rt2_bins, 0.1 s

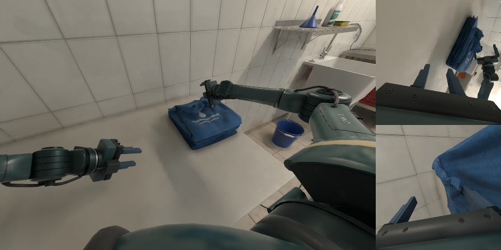R 665 -446 940, 84 -12 -53, -54 0 -84, 110. L 442 -11 915, 26 -72 -64, 21 -61 77, 41. Base. Head -28 40. Camera 104 -40 1298, 68 -36 -64, -47 -88 0

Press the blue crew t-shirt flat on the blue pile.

0 131 128 128 127 127 128 1 128 128 128 128 128 128 159 128 128 128 128 128
